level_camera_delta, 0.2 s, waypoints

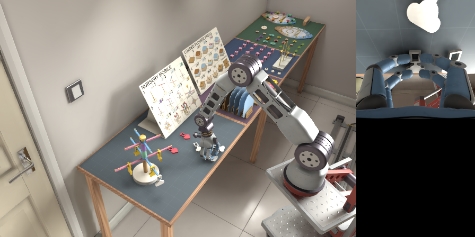R 182 1261 1178, 20 97 -13, 56 0 83, 16, tips 18 -17 131, 18 16 131, -18 14 130, -18 -14 131. Base. Camera 2047, 0 64 76, 100 0 0

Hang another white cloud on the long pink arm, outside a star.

R490480500500500500484t500503498i500494497m500496498r500505497 B500500500
